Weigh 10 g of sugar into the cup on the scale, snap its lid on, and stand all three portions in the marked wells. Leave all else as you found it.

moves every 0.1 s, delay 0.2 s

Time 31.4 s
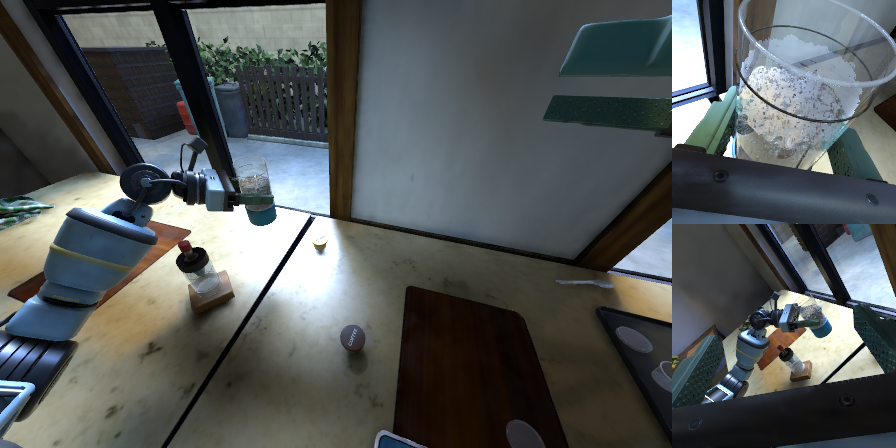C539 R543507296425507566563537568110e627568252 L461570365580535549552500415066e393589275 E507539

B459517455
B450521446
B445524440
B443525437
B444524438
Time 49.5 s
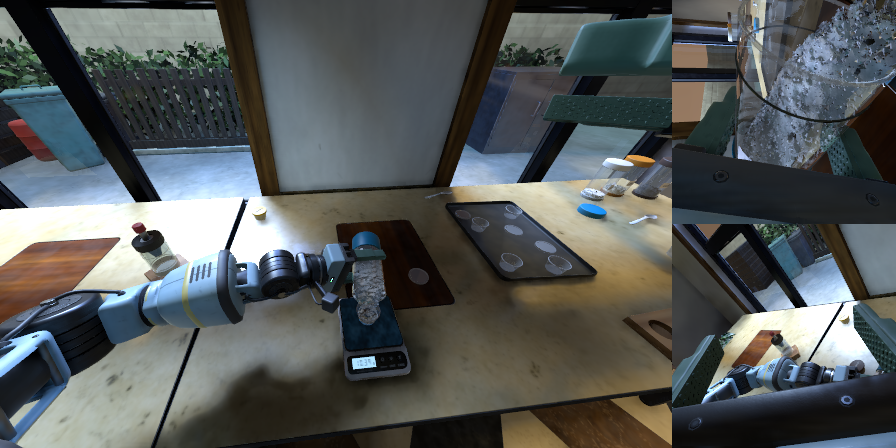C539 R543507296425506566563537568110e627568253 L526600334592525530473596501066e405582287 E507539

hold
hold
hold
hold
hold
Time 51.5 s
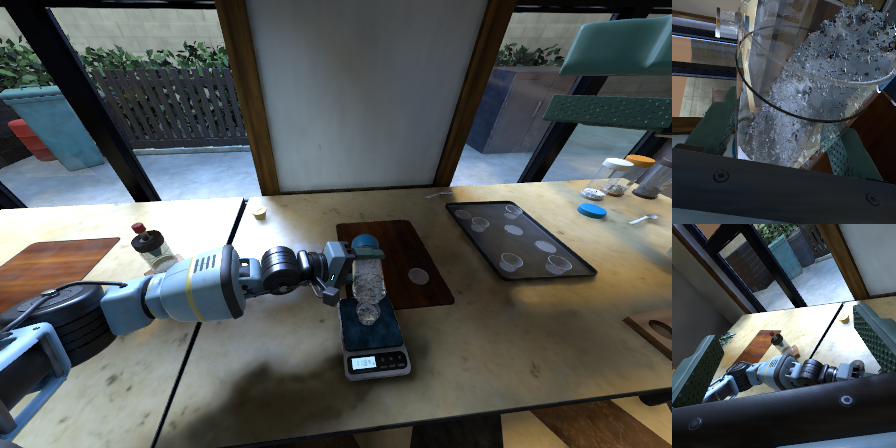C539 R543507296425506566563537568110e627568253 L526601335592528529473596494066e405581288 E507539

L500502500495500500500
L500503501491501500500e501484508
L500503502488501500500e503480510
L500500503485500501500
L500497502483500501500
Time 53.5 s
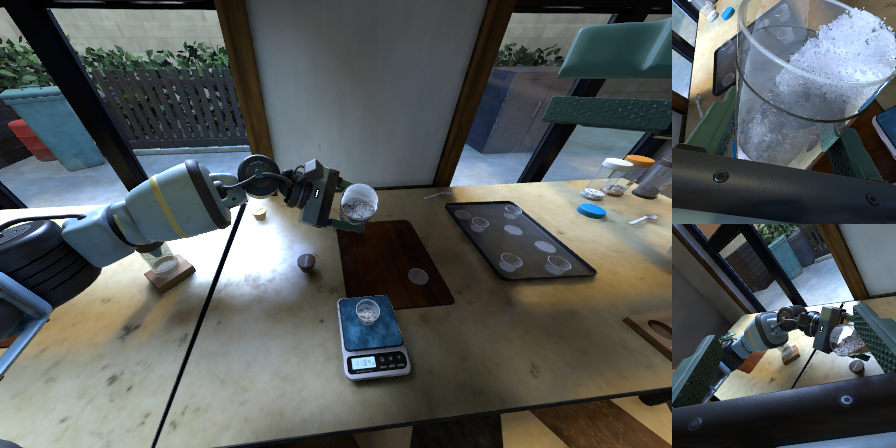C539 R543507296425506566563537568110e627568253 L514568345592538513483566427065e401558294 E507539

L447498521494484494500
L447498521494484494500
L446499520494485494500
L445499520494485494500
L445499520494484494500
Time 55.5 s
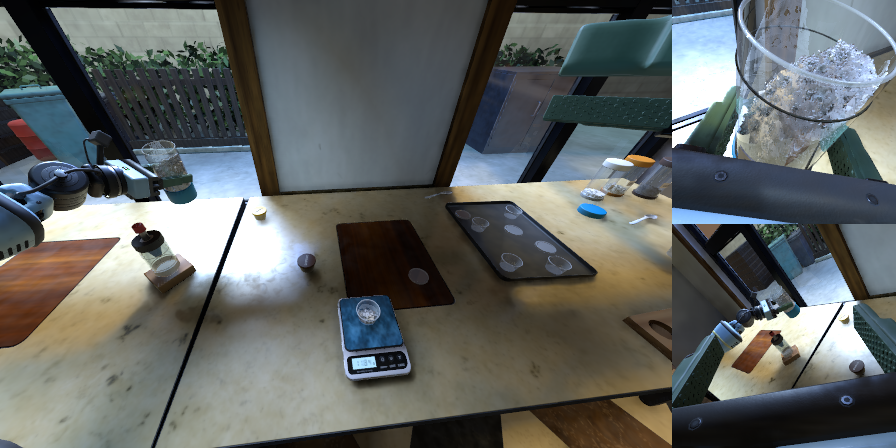C539 R543507296425506566563537568110e627568253 L394567388541528587588512454065e367552264 E507539

L449503516495485495500e508496514
L459513513496488495500e509503514
L469525509497491497500e509510512
L484540505e508516509
L495549502499498499500e508524506
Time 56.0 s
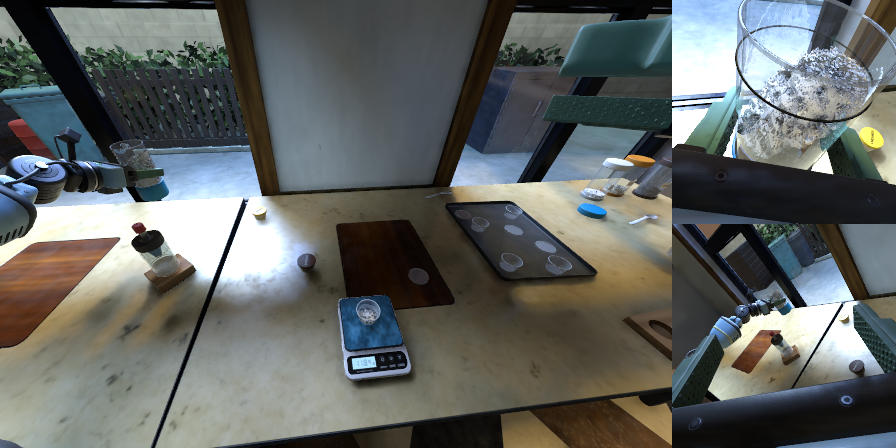C539 R543507296425506566563537568110e627568253 L369575397522533592597501477065e372553270 E507539

L500553500e509528506
L501548499500500500500
L500538498
L500529499
L500521500
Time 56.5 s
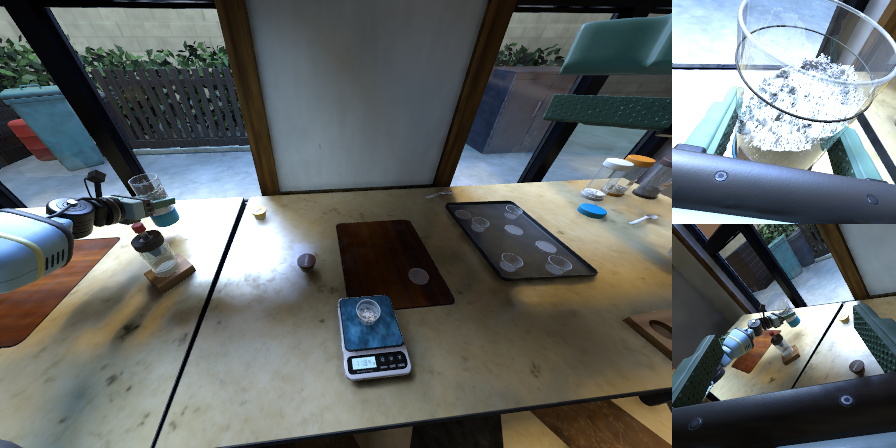C539 R543507296425507566563537568110e627568253 L369598397521534592597500477065e377566273 E507539

L501516500
L500510499
L501506499
hold
hold
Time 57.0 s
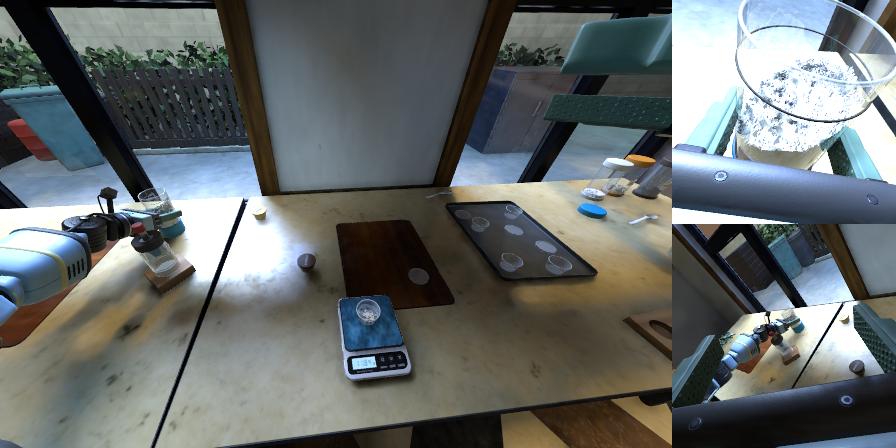C539 R543507296425506566563537568110e627568253 L369606397521534592597500478066e380571275 E507539

hold
hold
hold
hold
L500499500500500500500
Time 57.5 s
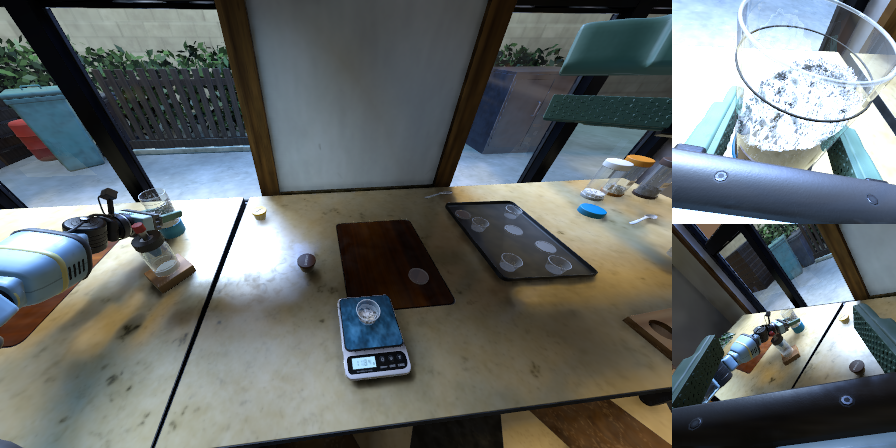C539 R543507296425506566563537568110e627568253 L369606397521534592597500478066e380571275 E507539

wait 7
R498507501498500498460 L500501500500500500530
R496517503497501496460 L500502500
R492530505494502492460
R489540506492502489472 L500500499
R487547507490502487500 L499498495
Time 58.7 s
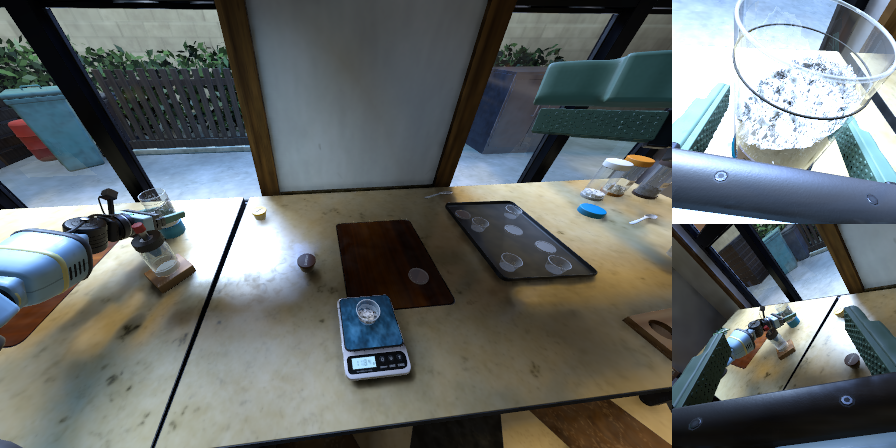C539 R540516298428517567568536564074e627568253 L368607397521534592597500478096e380572275 E507539

R486551507489503486500 L497496490
R486551506489503486500 L494492480
R487551506489503486500 L493488471
R487551506489503485500 L493484466
R487550506489502485500 L495480466
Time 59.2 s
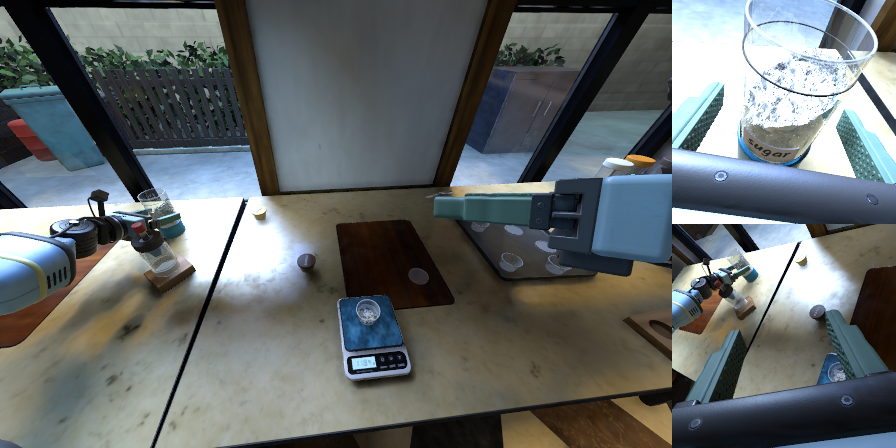C539 R534541301438545564578530555068e624570256 L366604389521534592598500478096e371568265 E507539

R488549507489502486500 L499473469
R489548507489503487500 L505466471
R488548506490503486500 L509460474
R488549505490503486500 L511458476
R488550505489503486500 L511459478
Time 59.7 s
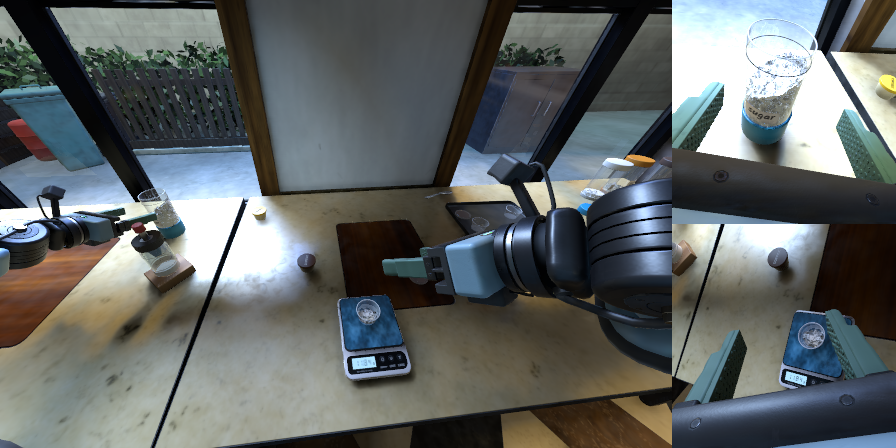C539 R527568305456571555587518546068e614573264 L367588372521534592598500478096e359554246 E507539

R488549506489503486500 L510463480
R488547506490502486500 L508472486
R489542505491502488500 L506482491
R492531503493502491500 L503492496
R496520502495501494500
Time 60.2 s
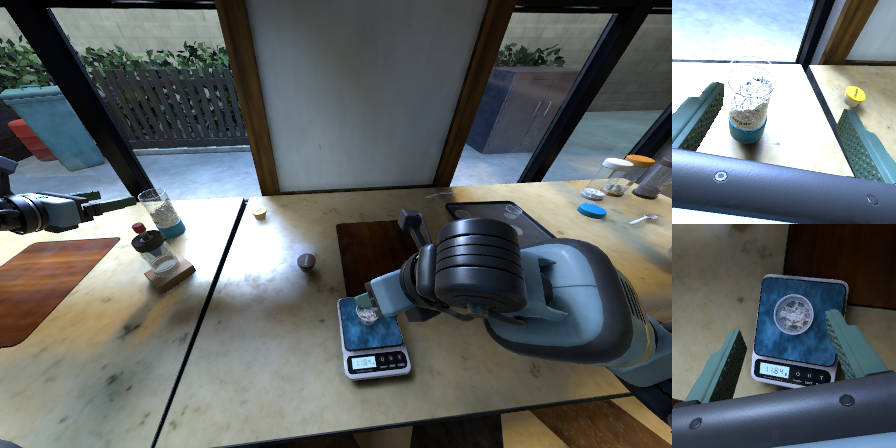C539 R520594308479589541592503540068e601578271 L372571362521534592597500477096e356546235 E507539

R498510501
hold
hold
hold
R500502502
R500506504
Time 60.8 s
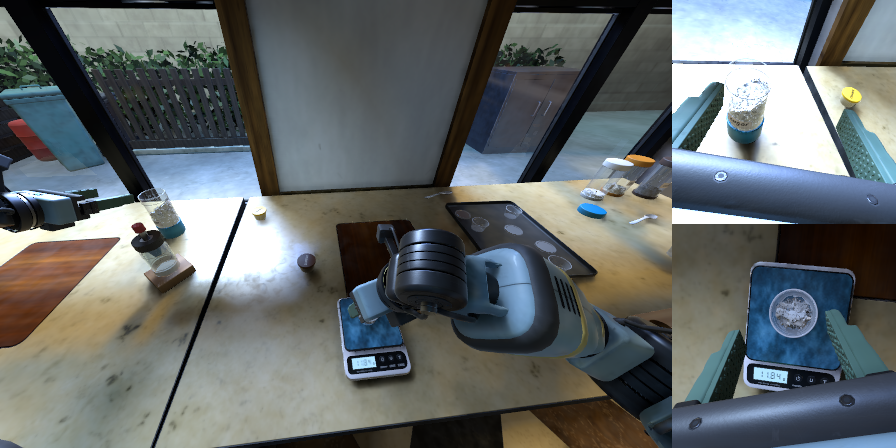C539 R519599309484591537592500539068e598579272 L372570362521534592597500477096e356546235 E507539

R500512506
R500515508500501500500
R500517509
R500518508
R499518505e501504497
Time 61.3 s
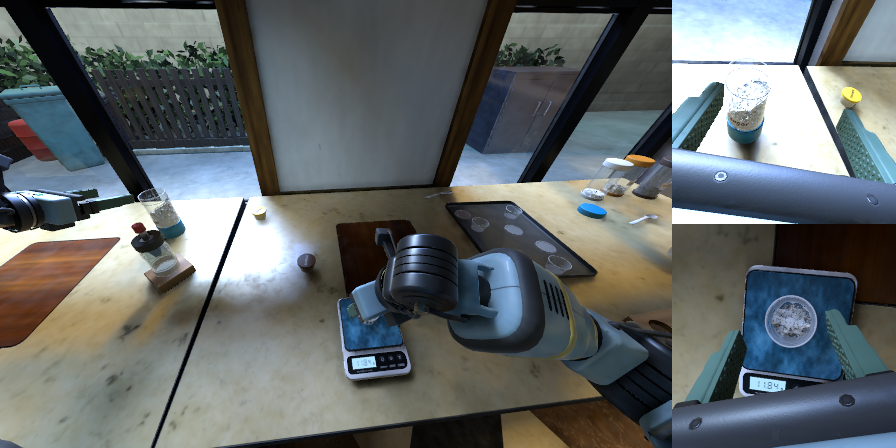C539 R519605312485592537593500538068e598581271 L372570362521534592597500477096e356546235 E507539

R499516504500500500500
R499511502
R500507501
R500503501
hold
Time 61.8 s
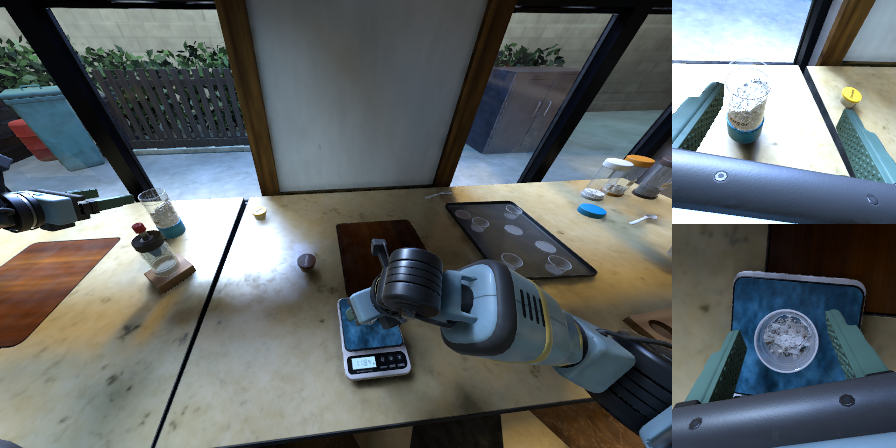C539 R519613314485592537592500538068e598584270 L372570362521534592597500477096e356546235 E507539

hold
R500500499500500500476
hold
R500500500
hold
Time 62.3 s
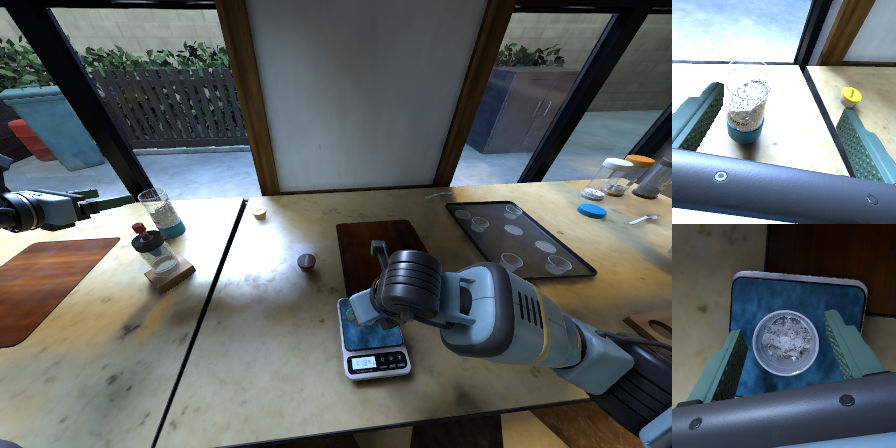C539 R519613314485592537592500538047e598584270 L372570362521534592597500477096e356546235 E507539

R500500500500500500495
hold
hold
R500496500500500500507 L507501499498500501500
R501492500 L516502497496499501500
